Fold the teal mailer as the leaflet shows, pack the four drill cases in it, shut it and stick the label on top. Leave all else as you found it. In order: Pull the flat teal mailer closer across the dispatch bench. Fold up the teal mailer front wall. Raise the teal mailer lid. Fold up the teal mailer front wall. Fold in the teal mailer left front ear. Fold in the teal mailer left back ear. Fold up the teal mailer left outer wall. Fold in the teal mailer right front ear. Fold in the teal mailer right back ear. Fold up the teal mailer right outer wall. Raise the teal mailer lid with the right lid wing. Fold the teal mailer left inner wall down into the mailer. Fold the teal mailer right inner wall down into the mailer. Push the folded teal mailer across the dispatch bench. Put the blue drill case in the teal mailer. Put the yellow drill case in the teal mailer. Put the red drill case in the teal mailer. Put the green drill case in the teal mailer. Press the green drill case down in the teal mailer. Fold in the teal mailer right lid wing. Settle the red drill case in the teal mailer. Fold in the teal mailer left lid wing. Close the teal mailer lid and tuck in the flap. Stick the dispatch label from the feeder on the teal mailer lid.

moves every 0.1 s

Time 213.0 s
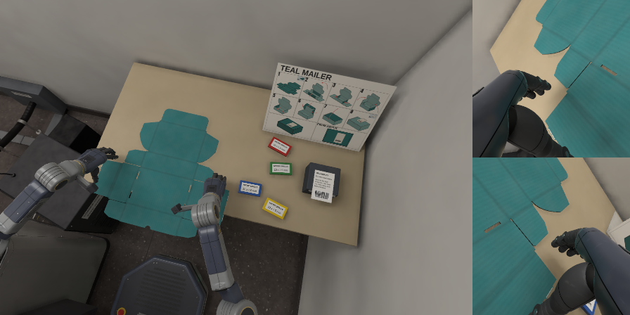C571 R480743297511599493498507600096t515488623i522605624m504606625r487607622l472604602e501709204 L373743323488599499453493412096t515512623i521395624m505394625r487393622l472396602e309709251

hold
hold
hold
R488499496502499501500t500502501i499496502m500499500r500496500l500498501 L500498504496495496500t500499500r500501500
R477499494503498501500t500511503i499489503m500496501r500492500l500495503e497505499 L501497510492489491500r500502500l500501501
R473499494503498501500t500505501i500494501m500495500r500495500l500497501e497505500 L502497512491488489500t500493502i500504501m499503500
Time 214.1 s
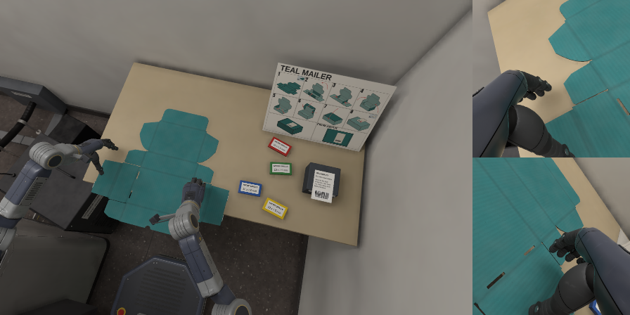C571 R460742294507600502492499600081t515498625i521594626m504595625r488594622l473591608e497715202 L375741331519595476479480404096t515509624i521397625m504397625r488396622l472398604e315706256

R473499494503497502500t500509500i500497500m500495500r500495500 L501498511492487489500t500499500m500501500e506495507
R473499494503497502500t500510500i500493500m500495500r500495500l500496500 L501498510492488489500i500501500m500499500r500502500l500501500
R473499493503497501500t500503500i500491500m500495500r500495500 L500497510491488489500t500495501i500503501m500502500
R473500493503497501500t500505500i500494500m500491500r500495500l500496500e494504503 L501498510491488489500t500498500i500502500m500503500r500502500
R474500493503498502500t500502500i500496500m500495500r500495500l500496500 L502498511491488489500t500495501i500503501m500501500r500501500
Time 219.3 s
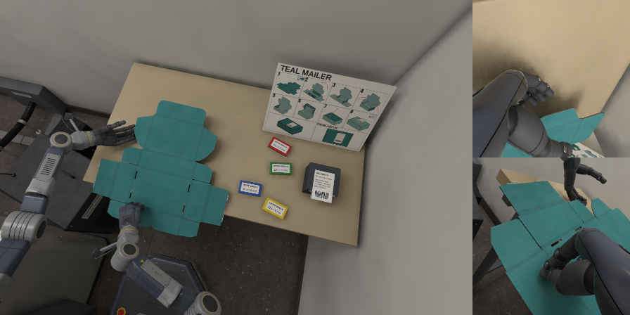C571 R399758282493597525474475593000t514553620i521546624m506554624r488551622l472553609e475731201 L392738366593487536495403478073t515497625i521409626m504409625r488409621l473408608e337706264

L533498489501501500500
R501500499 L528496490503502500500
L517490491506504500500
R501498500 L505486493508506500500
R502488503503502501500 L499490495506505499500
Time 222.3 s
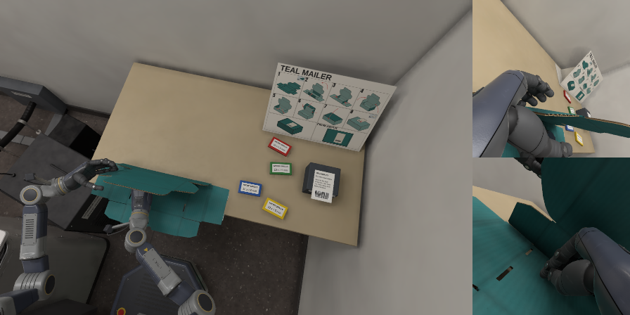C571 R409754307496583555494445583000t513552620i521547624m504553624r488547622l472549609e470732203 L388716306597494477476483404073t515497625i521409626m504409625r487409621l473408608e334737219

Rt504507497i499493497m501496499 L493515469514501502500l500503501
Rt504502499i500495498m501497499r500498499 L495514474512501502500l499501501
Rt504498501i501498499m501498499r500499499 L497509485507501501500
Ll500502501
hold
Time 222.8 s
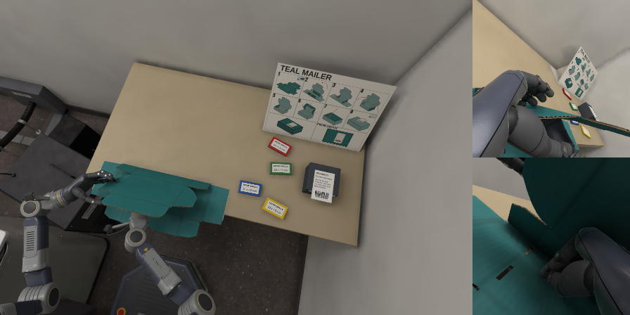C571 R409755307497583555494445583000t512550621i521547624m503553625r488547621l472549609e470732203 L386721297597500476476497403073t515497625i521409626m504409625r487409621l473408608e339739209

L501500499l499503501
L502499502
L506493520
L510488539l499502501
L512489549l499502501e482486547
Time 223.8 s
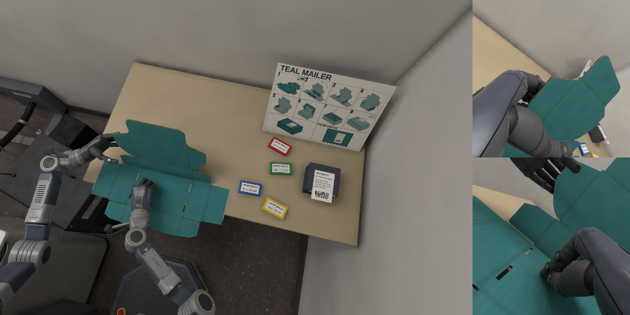C571 R409755307496583555494445583000t512550621i521547624m504553625r488547621l472549609e470732203 L395720336597500474474497403073t515497625i521409626m504409625r487409621l473412610e333726244

L484514536
R501503499498500500500 L466507524501499501500t500501500i500499500r501499500
R503494500494496499500 L465502505507499503500t500497500i500502500m500501500
R504483500490490498500 L475500489513499506500t500501500i500499500m500499500r500499500
R506480498489486497500t503497501i500501500m500500499r500503501l500502500 L486499479516499507500
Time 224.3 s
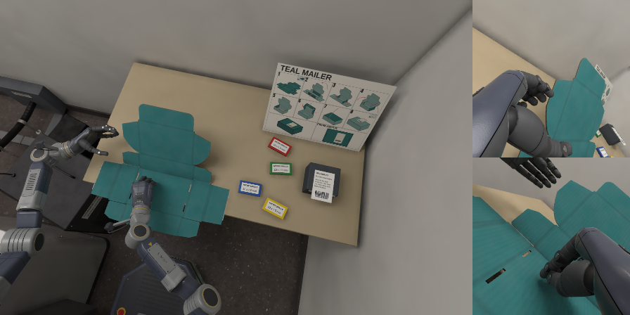C571 R410750308493589546485454588000t512550621i521547624m504553625r488548621l472549609e475728207 L381724341597508476476508403073t515497625i521409626m504409625r488408621l473411609e330718252

R509484496490485497500t503493503i500507502r500505501l500505500 L493497475517499507500m500498500r500499500l499495498
R511491497491484496500t503482503i501515501m500509500r500515501l499516501 L496499474517500507500t500502500i500499500m500498500e494516477
R512496497493483495500t503489503i500507500m500502500r500506500l500506500 L496499474517500507500i500498500m500498500r500498500l499494498
R513499498493484495500t503481504i501513501m500508501r500509500l501508499e531458518 L495500474516498508500
R513500498493484496500t502493501i500505500m500502500r500502500l501503499e528453520 L495501472516497508500t500502500i500498500m500498500r500498500
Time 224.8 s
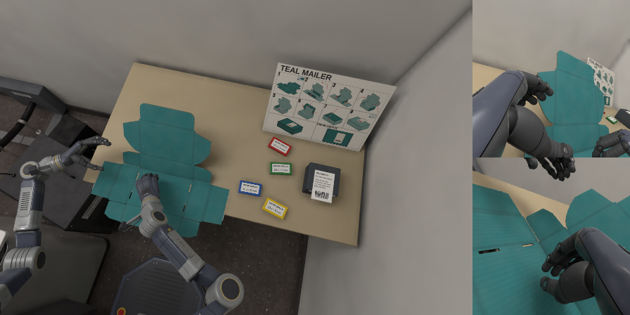C571 R416748306490595529455470584010t515534624i522559625m504560625r488560622l472561609e492709217 L378725328594529485475535410078t515500625i521407626m504407625r487406621l473405607e328728238

R513500497493484496500t500488500i500512500m500510500r500510500l500510500e523450520 L496501470516498508500
R513499497493484495500t500498500i499503500m500501500r500502500l500503500 L496501470515498509500t500502500i500498500m500498500r500498500l500498499
R513499498494484495500t500491500i500509500m500508500r500509500l500509500 L497504469514497509500
R513499498494484496500t500497500i500503500m500503500r500503500l500504500 L497508466514496510500t500502500i500498500m500498500r500498500l500498499
R513499498493484496500t500489500i500511500m500511500r500511500l500511500 L498509464513496511500
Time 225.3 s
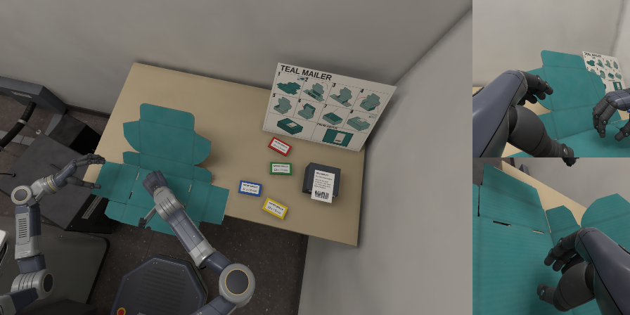C571 R424748305493599515429485569029t515525624i521569625m504569625r487570622l472572609e501684226 L375728311587548503473554421084t515503625i521404626m504404625r487403621l473404607e333737219

R511499498493484496500t500498500i500502500m500502500r500502500l500502500e496495506 L499510463512496512500t500502500i500498500m500498500r500497500l499497499
R510499498494484496500t500491500i500509500m500509500r500509500l500508500e494501506 L500514462511496513500m500498500r500498500
R511500497494484495500t500498500i500502500m500502500r500502500l500502500 L501518461510496514500t500502500i500498500m500497500r500497500l499497498
R510505497494485496500t500490500i500510500m500510500r500510500l500510500 L502520460508497515500l500498499
R508511498495487497500t500484500i500515500m500515500r500515500l500515498 L503521460506499516500t500503500i500497500m500497500r500497500l500497499
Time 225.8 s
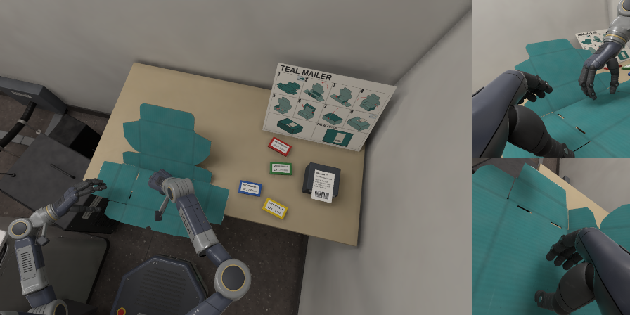C571 R430750304498600501411498546052t515514624i521581626m504581626r487581622l472584610e498684230 L375738290571568520463560429091t515506625i521400626m504400625r487400622l472400605e347739195

R505517498497492498500t500481500i500518500m500518500r500518500l500516496 L504523461505501517500i500498500
R502521498499497499500r500512499 L504524461504502517500t500502500i500498500m500498500r500498500l500499499
R500515499 L504524462503504517500
L504524465502505516500t500501500m500499500
Rm500505501 L503516479501504510500t500501500
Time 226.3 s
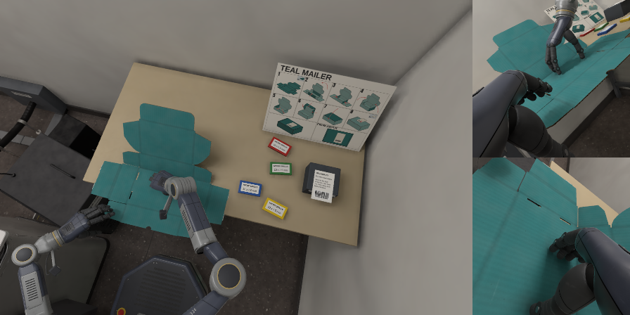C571 R431754304499600500409499542080t514499624i521596626m504592625r487597621l472597606e495688231 L376752270548585523442550436095t515509624i521399626m504398626r487397622l473401605e361733175

Rt501498500m501506501 L502506494500502504500e494499493
Rm501507501 Le486501496
Rt500497500 Le486501497
Rm500508501 Le488501497
Rm500509501 L501505493500502503500t500502500i500497499m500498500r500498500l499496498e488498491
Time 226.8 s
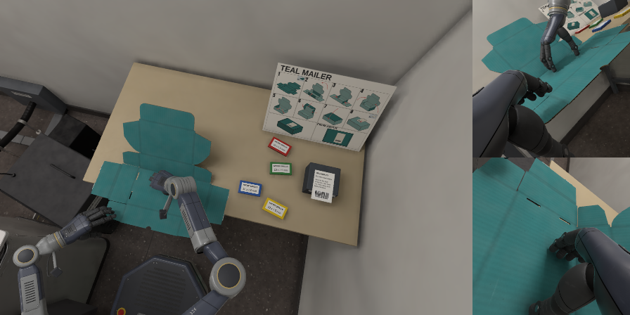C571 R431754304500600500409499542080t515499625i521596626m505592625r487597621l472597606e495688231 L376753269546586522440549437096t515509624i521399626m504398626r487397622l473401605e356733172

Rm499510501 L503515479500505509500e490492479
Rt500496499m499511501 L505524467500508514500t500502500i500496499m500497500r500497500l499495497e493487471
L505527463500510515500e492484470
Rt500496499m499512501 L507529466499510513500t500502500i500497499m500498500r500498500
Rm499512501 L511532474499508511500
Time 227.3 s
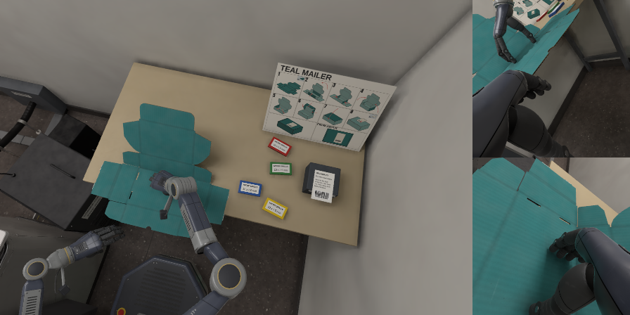C571 R431754304499600501409499542081t515499625i521596626m504593625r487597621l472597606e495688231 L379768252527595516421531448096t515512623i521395624m504394626r487393622l472399604e351726159

Rt500495499m499512501 L516535484499505507500
Rm499513500 L520536494
L517528501500501501500
L508513502
L502503501
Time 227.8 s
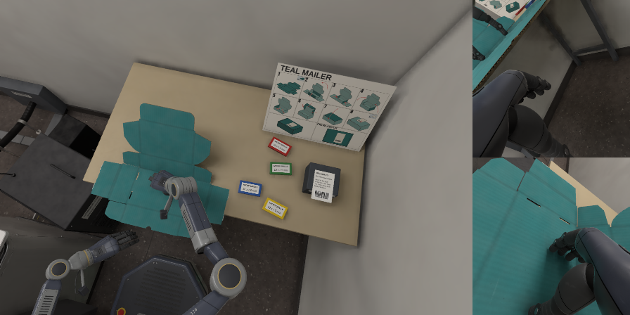C571 R431754304499600501409499542087t515496624i521596626m504600625r487597621l472597606e495688231 L386781249523596514417527451096t515512623i521394624m504394626r487393622l472399604e349725157

Rt500498500
Rm500506501
Rt500499500m500505501
Rt499500500
Rt500507501i500498500m500499500 L499500502
Rt500513501i500495500m500496500 L499501503
Rt500517502i500493501m500495501 L499501502
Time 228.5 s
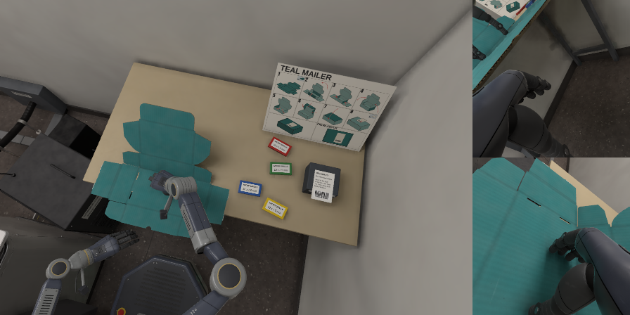C571 R431754304499600500409499542085t515497624i521594625m504600624r487597621l472597606e495688231 L386781250523596514417527451096t515512623i521394624m504394626r487393622l472399604e349725158

Rt500515501
Rt500512501i500496501m500495501
hold
Lt504498501i500498499
Lt531479502i501490496m500493499r500498499l499496498
Lt556449491i503474485m500480496r499488495l498494496
Lt553423470i505467478m500463484r498480491l493487491
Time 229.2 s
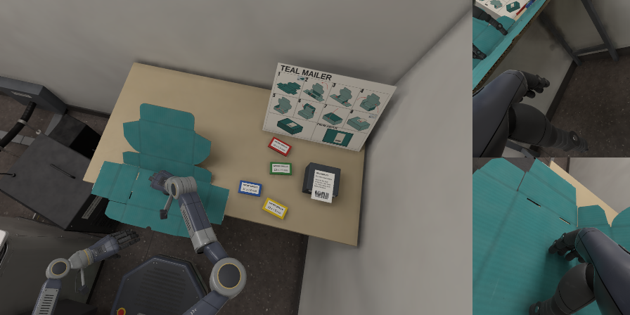C571 R431754304499600500409499542083t515499625i521593626m504600625r487597621l472597606e495688231 L386781250523596514417527451092t550490624i522383619m504384624r487389620l472396603e349726158

Lt517414455i504474478m501468483r496469480l490484486
Lt484434461i503484484m501481487r497480487l490483483
Li501494493m500491492r498490492l494490489
Lt490489493i501497496m500494493r499494493l497495494
Lt494496498r499495494
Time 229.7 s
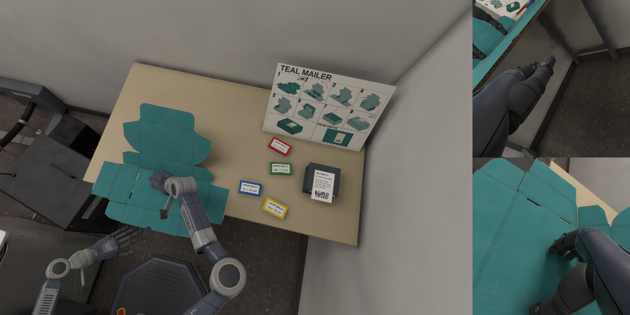C571 R431754304499600500409499542083t515499625i521593626m504600625r487597621l472597606e495688231 L386781250523596514417527451029t559398575i526359600m504349604r483359601l461379588e349726158

Rt500509501i500498500 L505499505i500499499l499498497
Rt500507501i500499500m500496501 L515496516500499500500
L519490520t499499500i500499498
Rt500506501i499500500 L511480511499499501500i500498497m500500501
Rt500505501m500497501 L503472501498499502500
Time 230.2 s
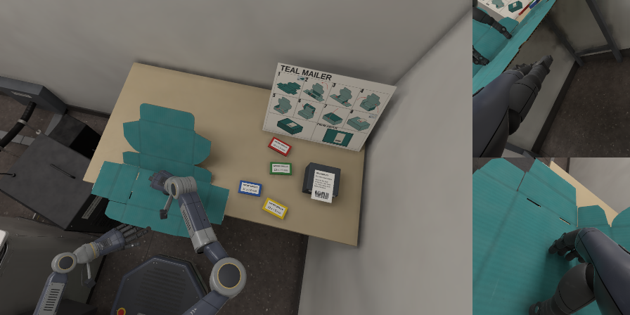C571 R431754304499600500409499541083t515498625i521592626m504599625r487597621l472597606e495688231 L392777256522597514418526450028t556396575i526360601m504347602r482355597l460380588e348729163

Ri500501500 L500468498498500503500t501500500r500500501
Rt500507501i500499500 L500467500498500504500t500500499e502504505
Rt500509500m501496500 L501467505498500504500t501500500r500498498
Rt500511500i500498500 L501468510498500504500t499499500m500500499l500497497
Rt500510501 L502469515498500504500r499498498l500497496
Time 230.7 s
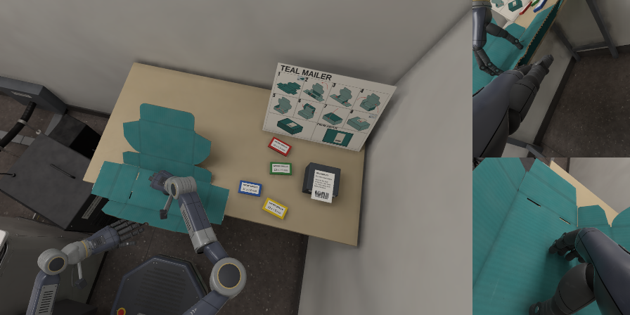C571 R431754304499600500409499542082t515499624i521593626m504599625r487597621l472597606e495688231 L392760256514599509416517448028t557396574i526360601m504347602r483356599l461381590e347732169

Rt500507501i500499500 L504471520498500504500r499498497l499496495
Rt500505501i500499500m500496501 L506476524498500504500m500499500r499498497l499496494
Rt500503501i501500500m500497501 L507481528498500505500r499498497l498495493
Ri500501500 L507488531498500505500r498496495l498495492
Rt500502500 L507495531498500504500r497495494l498495493
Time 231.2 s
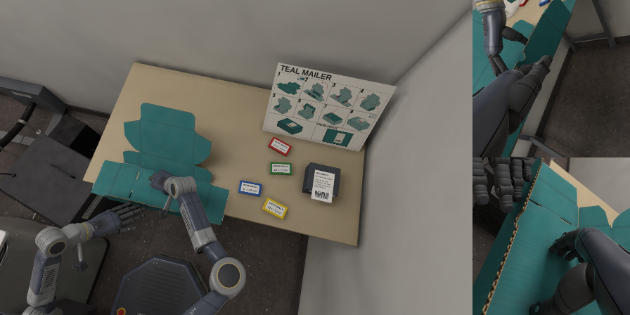C571 R431754304499600500409499542082t515499625i521593626m504598625r487597621l472597606e495688231 L394749269504600503415505448028t556396574i526360601m504346602r486360602l461379588e342740197

L506501527499500503500r495494493l499497495
Rt500501500i500501500 L504505519499500502500r495495494l499498497
L502504509r494497496l500499499
Lr495498497l500498498
Rm500499501 Lr496498497
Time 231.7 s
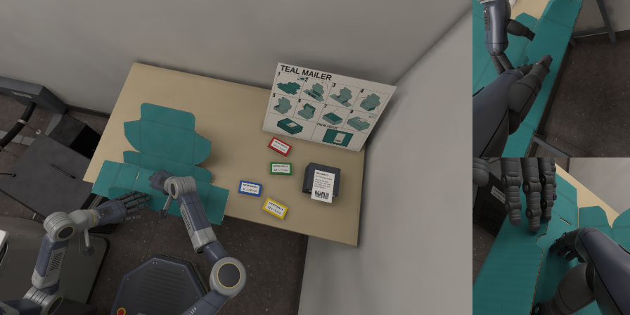C571 R431754304499600500409499542083t515498624i521594626m504597624r487597621l472597606e495688231 L396750277501600501415502448028t556396574i526360601m504346602r482353595l460377585e341739208

Ll499498498
Ri500501500 L497500491501500498500
Rt500501500 L491500471503500495500
L488506456504500493500l500501501
L488519453503500494500r499502503
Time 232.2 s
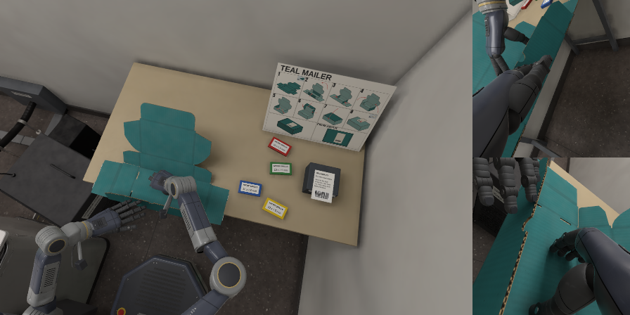C571 R431754304499600500409499542084t515498624i521595626m504597624r487597621l472597606e495688231 L393750266509599506415511449028t556396574i526360601m504346602r480348587l460376584e344739189

L480524464501501497500r500504507
L465516484496502502500r501507512
L453505502492502506500r499509514
L448497511491502507500r499508511
L448492513491503507500r501502503
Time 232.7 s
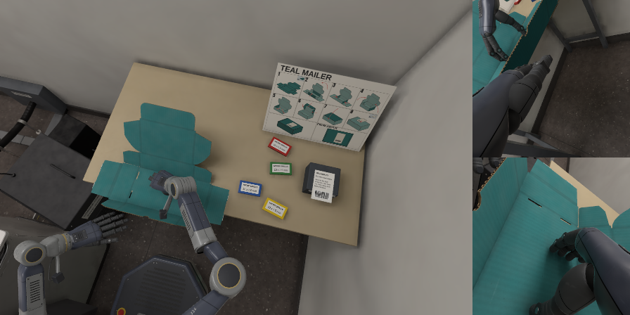C571 R431754304499600500409499542084t515498624i521595626m504597624r487597621l472597606e495688231 L373755259507600502413507451028t556396574i526360601m504346602r481354596l460377585e349736179

L448490513491504507500
L456490517493503507500r501500500
L472491528495502505500r501501501
L488491536497502503500
L503489538498501502500
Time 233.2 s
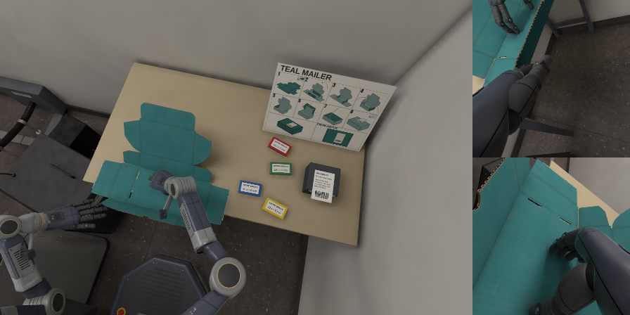C571 R430754304499600500409499542084t515498624i521595626m504597624r487597621l472597606e495688231 L354750272498600491411494455028t556396574i526360601m504346602r482355598l460377585e343740207

L517487535499501501500r500499499
L528486529501503500500
L535489521501506500500m500499498r500500499
L541497513500511502500m500499498
L539504502499512503500m500498497
